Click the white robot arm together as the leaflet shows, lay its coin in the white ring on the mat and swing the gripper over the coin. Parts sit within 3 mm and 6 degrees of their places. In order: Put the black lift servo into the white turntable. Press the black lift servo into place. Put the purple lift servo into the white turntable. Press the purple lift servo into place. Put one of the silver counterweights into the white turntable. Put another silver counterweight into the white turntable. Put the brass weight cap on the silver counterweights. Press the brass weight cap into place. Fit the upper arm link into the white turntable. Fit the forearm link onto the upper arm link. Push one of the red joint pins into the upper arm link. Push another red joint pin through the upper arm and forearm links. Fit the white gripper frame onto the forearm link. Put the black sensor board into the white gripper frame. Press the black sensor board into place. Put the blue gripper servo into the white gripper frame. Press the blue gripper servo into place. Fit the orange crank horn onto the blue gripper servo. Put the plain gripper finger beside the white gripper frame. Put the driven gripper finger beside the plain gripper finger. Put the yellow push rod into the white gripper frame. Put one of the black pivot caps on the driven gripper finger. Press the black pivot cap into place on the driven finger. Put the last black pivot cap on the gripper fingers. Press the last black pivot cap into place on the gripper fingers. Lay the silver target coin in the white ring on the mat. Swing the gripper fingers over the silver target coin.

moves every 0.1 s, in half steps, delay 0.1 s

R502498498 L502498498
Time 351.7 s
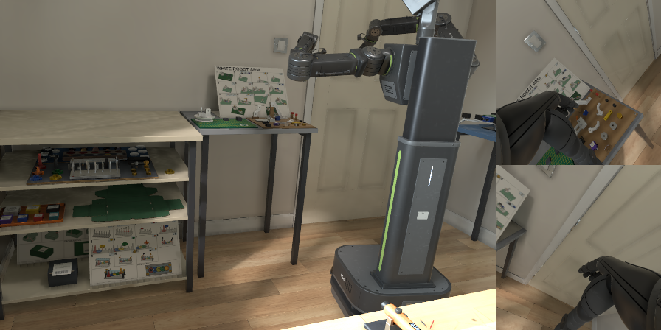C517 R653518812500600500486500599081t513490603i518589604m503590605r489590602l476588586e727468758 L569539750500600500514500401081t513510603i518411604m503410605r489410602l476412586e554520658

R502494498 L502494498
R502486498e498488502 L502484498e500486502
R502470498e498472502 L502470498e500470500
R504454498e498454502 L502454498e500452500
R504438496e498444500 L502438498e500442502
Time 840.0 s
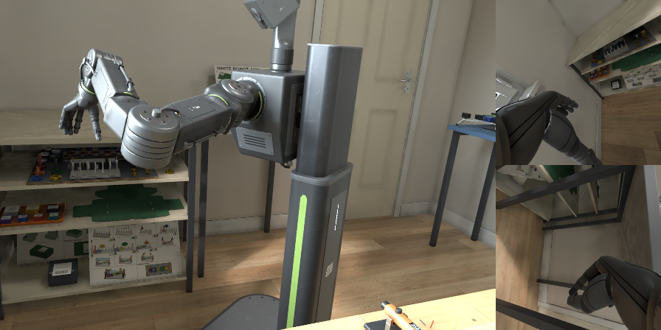C517 R557640725536577553418498558002t512528605i513549606m505537557r492535550l482534546e573606618 L402561507500600500583500445081t513510603i518411604m503410605r489410602l476412586e460544434

R500440500e500442500 L502440498e500442500
R500442500e500442500 L502442500e500442500
R500444500e500442500 L502444500e500442500
R502442500e500442500 L502440500e500442500
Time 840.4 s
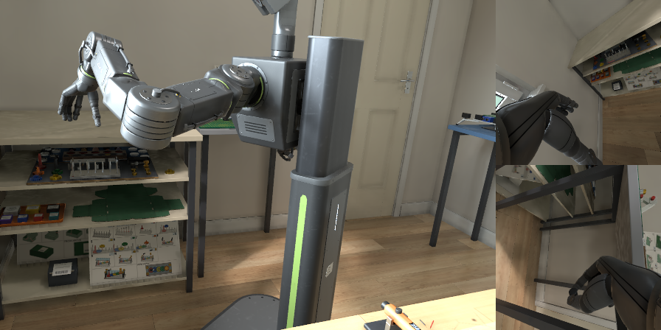C517 R557631725536577553418498558002t512528605i513549606m505537557r492535550l482534546e573597618 L402552507500600500583500445081t513510603i518411604m503410605r489410602l476412586e460535434

R502442498e500442500 L502440498e500442500
R502442498e500442500 L502440498e500442500
R502440498e500442500 L502440498e500442500
R502440500e500442500 L502442500e500442500
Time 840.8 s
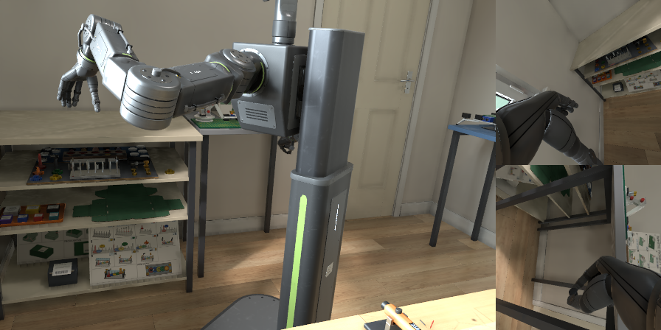C517 R557622725536577553418498558002t512528605i513549606m505537557r492535550l482534546e573588618 L402543507500600500583500445081t513510603i518411604m503410605r489410602l476412586e460526434

R500442500e500442500 L502442500e500442500
R500442500e500442500 L502442500e500442500
R500440500e500442500 L502440500e500442500
R502442500e500442500 L502442498e500442500
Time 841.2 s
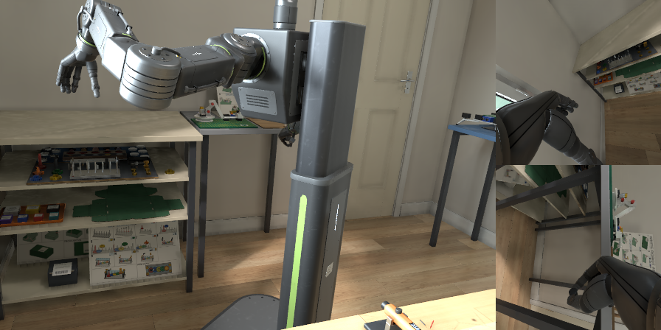C517 R557613725536577553418498558002t512528605i513549606m505537557r492535550l482534546e573579618 L402534507500600500583500445081t513510603i518411604m503410605r489410602l476412586e460517434

R502442500e500442500 L500442498e500442500
R502444500e500442500 L500442498e500442500
R502440498e500442500 L502440500e500442500
R500442498e500442500 L502442500e500442500
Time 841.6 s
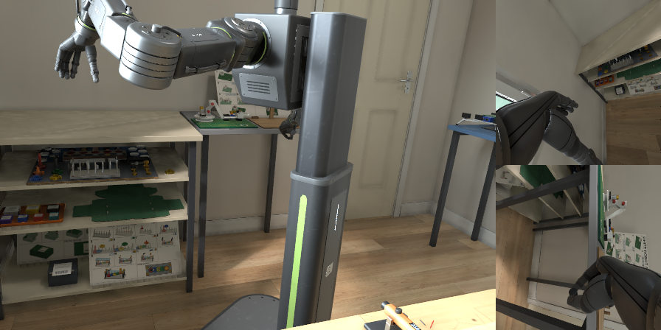C517 R557604726536577553418498558002t512528605i513549606m505537557r492535550l482534546e573570618 L402525507500600500583500445081t513510603i518411604m503410605r489410602l476412586e460508434

R502442498e500442500 L502442500e500442500
R502442500e500442500 L502440498e500442500
R502442500e500442500 L502442498e500442500
R500440500e500442500 L502442498e500442500
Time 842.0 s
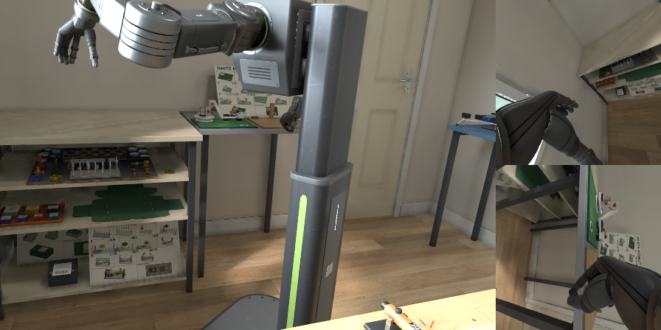C517 R557595725536577553418498558002t512528605i513549606m505537557r492535550l482534546e573561618 L402516507500600500583500445081t513510603i518411604m503410605r489410602l476412586e460499434

R500440500e500442500 L502442500e500442500
R500442500e500442500 L502442500e500442500
R502448498e498442500 L502448500e502444500
R502456498e498444500 L502454498e504446498
